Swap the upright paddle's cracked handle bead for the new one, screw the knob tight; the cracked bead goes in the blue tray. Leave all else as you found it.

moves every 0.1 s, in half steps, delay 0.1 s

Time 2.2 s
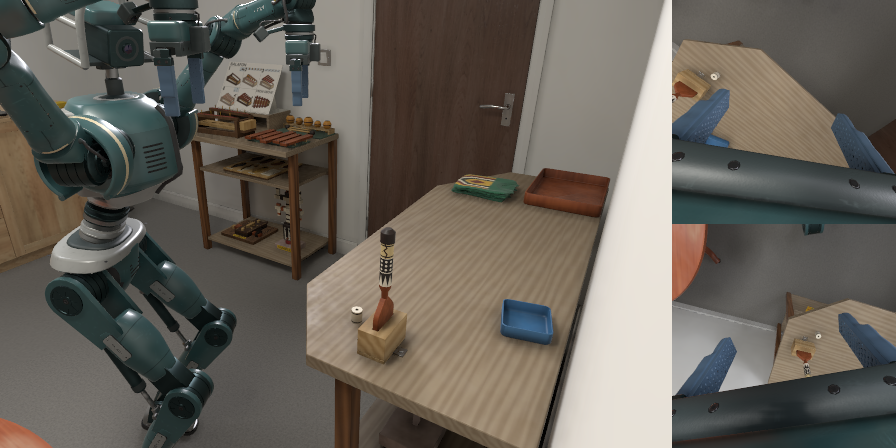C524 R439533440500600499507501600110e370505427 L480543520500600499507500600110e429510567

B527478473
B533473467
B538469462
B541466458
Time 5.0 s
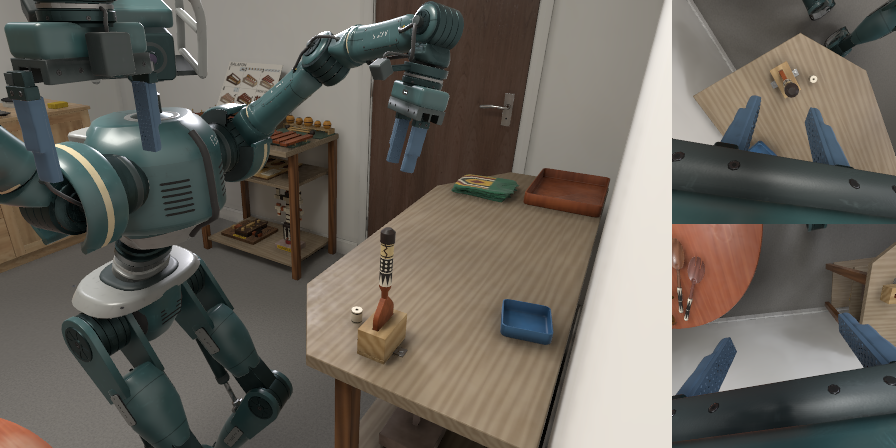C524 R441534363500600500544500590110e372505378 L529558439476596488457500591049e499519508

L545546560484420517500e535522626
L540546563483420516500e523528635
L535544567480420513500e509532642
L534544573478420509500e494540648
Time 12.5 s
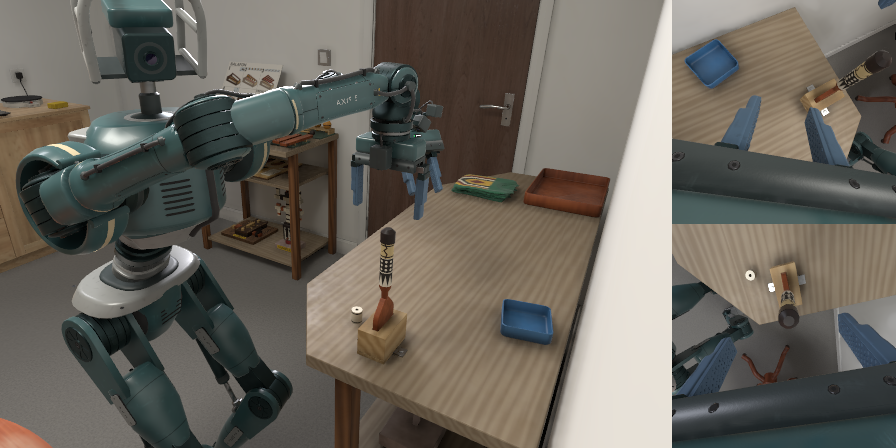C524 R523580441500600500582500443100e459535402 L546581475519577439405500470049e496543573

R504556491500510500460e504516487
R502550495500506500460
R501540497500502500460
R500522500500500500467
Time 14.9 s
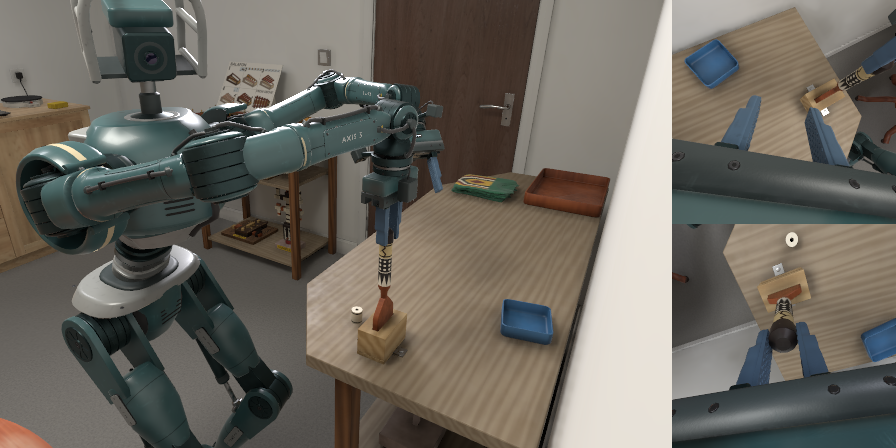C524 R523592440500600500545500589027e461544398 L546581475519577439405500470049e496543573

R500500500500394500500
R500500500500394500500
R500500500502394499500e501504497
R500500500502394499500
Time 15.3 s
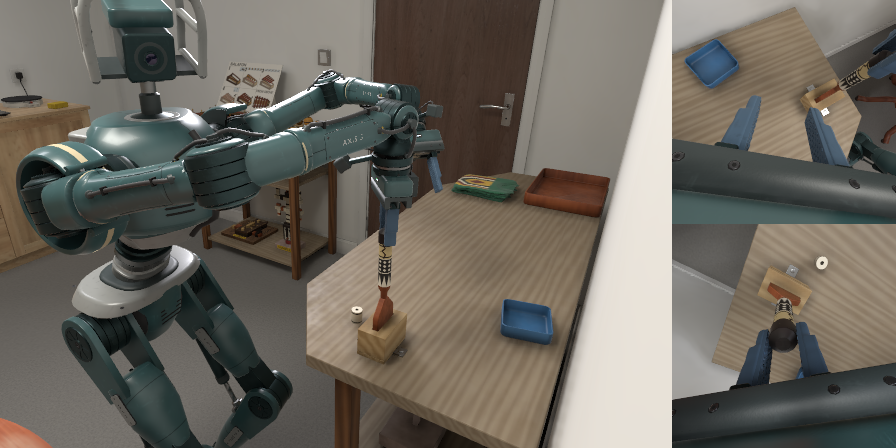C524 R523592440500600500467500594027e462546397 L546581475519577439405500470049e496543573

R498500501502392499500
R498500501500392500500
R500500500500394500500e501504502
R500500500501394502500
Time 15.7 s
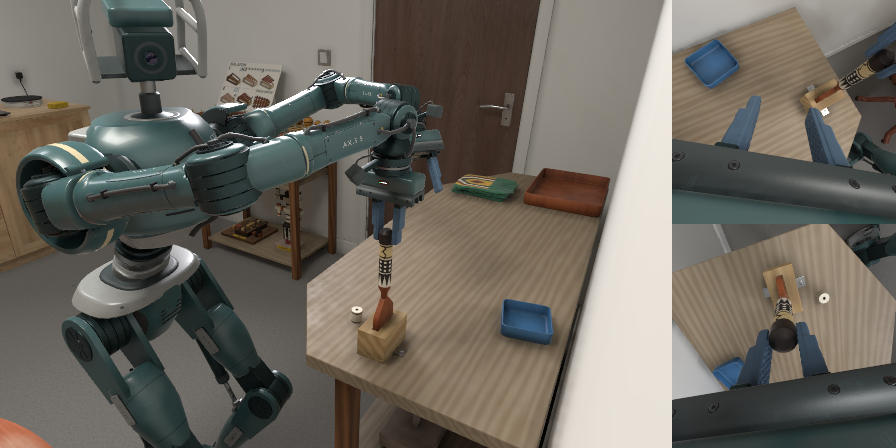C524 R523592440501600500409501540027e462548397 L546581475519577439405500470049e496543573

R500500500501394502500
R498500501500394500500e503504501
R498500501500394500500
R497500499500394500500
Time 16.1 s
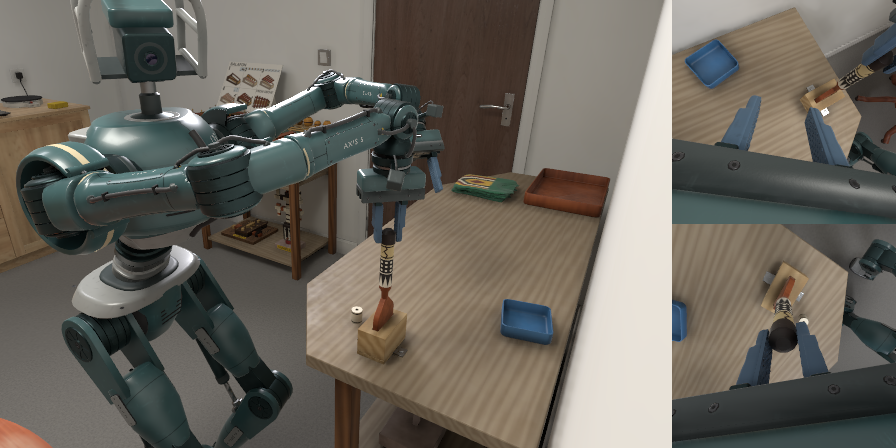C524 R523592440501600499408500462027e463549397 L546581475519577439405500470049e496543573

R500500500501392502500e501506502
R500500500501394502500
R500500500500394500500e501502502
R500500500502392499500
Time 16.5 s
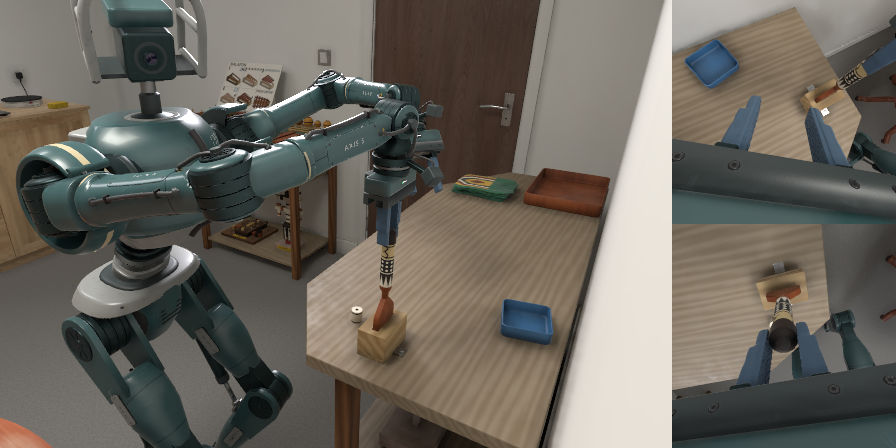C524 R523592440500600500464500407027e463550397 L546581475519577439405500470049e496543573

R500500500502394499500
R500500500502402499500e499500498
R498500501500438500500
R498500501500478500500
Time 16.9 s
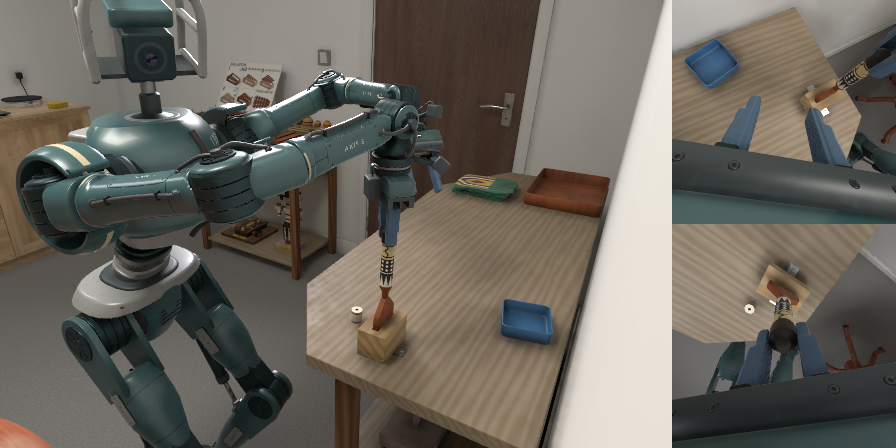C524 R523592440500600500529500404027e463551397 L546581475519577439405500470049e496543573

hold
hold
R500500500500516500510
R500500500501538502508
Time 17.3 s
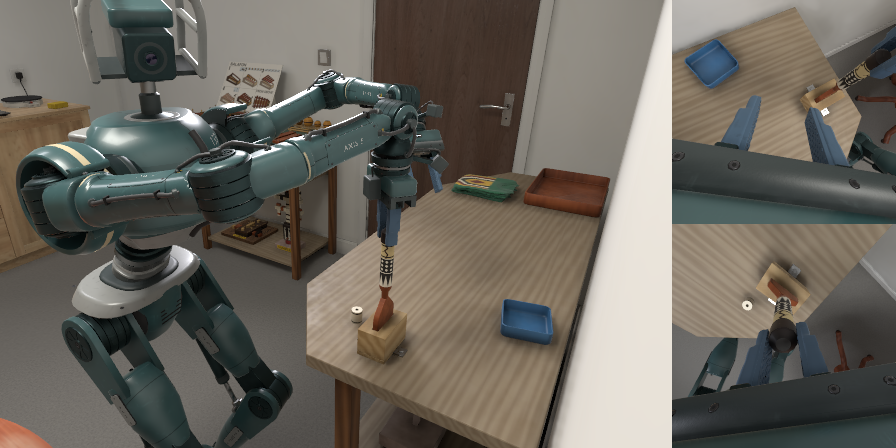C524 R523592440500600499527499404027e463551397 L546581475519577439405500470049e496543573

R500500500501566502500
R500500500500592500500
R500500500500602500500e499494498
R500500500500604500500
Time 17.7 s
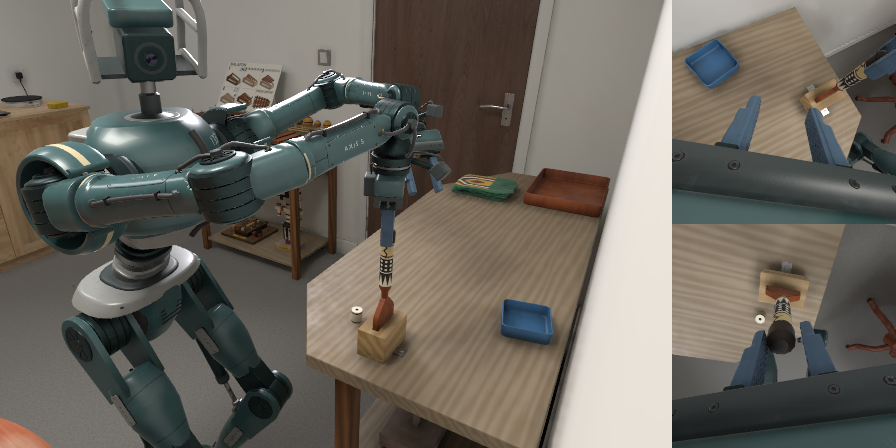C524 R523592440500600500465500406035e463551397 L546581475519577439405500470049e496543573

R500500500498606501500
R500500500501606502500e497492499
R500500500501606502500
R500498500498606501500
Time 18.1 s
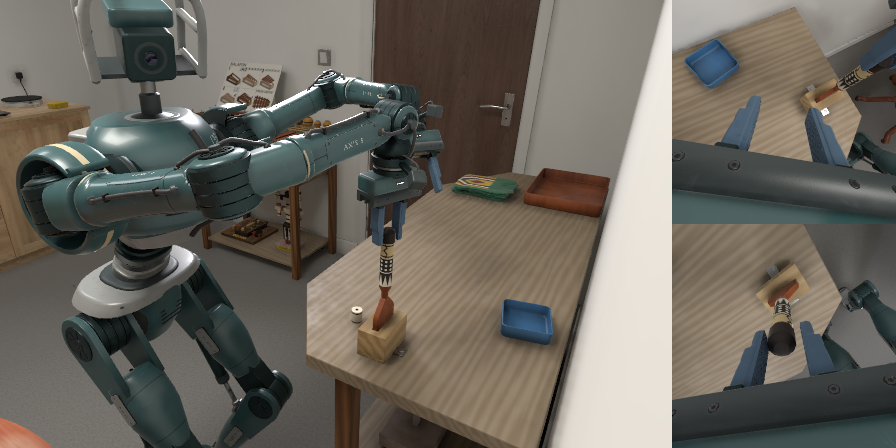C524 R523592440500600500408500461035e462549397 L546581475519577439405500470049e496543573

R500500500498604501500
R500500500500604500500e496490497
R500500500501604502500
R500498500501606502500
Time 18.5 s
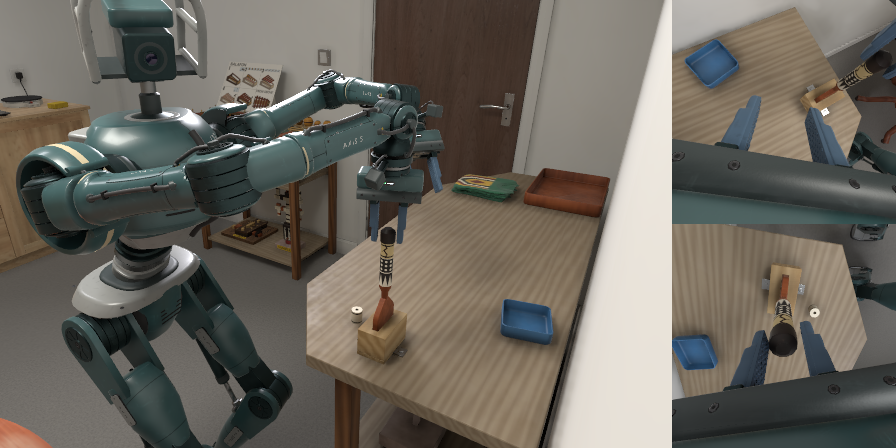C524 R523592440500600500408500538035e462548397 L546581475519577439405500470049e496543573

R500500500500606500500
R500500500498604501500e496488502
R500500500499604503500
R500500500501606502500 L500500500
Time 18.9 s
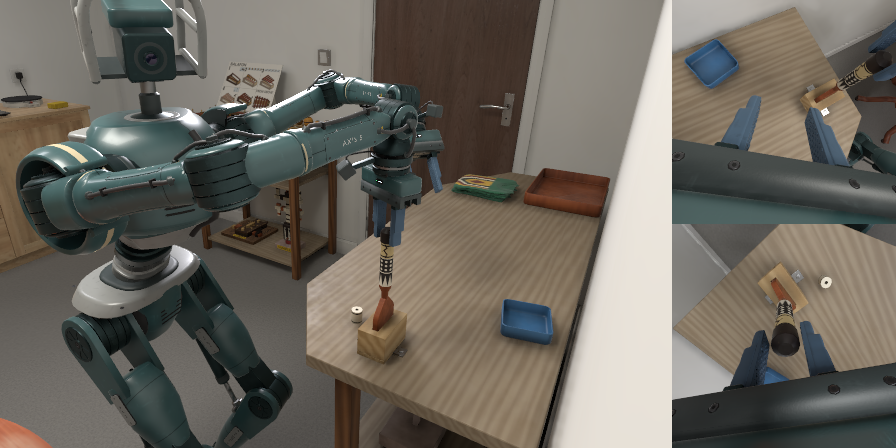C524 R523592440500600500463500593035e462546397 L546581475519577439405500470049e496543573

R500500500500606500500e497490499
R500500500500604500500
R500498500500604500500
R500500500501606502500e496488502
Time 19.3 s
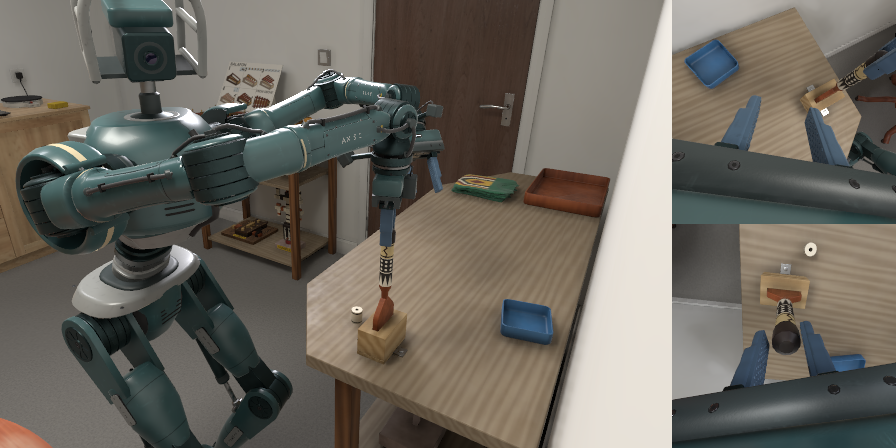C524 R523592440500600500541500591035e461545397 L546581475519577439405500470049e496543573

R500500500501606502500
R500500500499604503500
R500500500499604503500
R500500500500600500500e496486502
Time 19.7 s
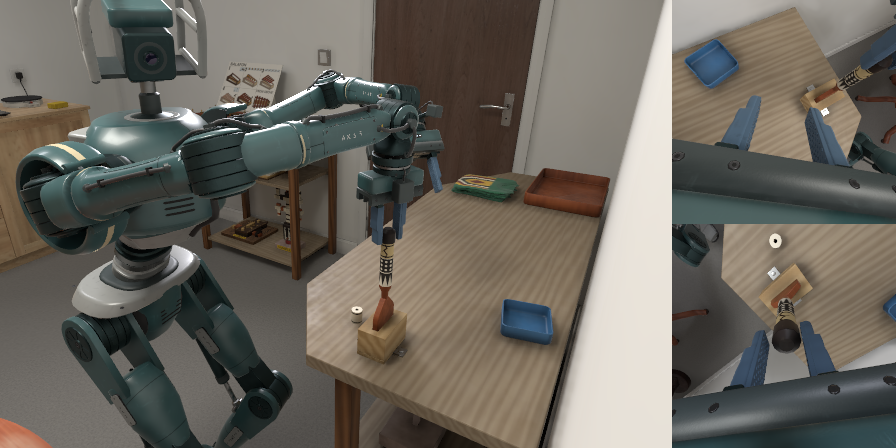C524 R523592440499600500594501534035e461543398 L546581475519577439405500470049e496543573

R500500500500578500500
R500500500500548500485
R501500502500508500500
R500500500500470500500
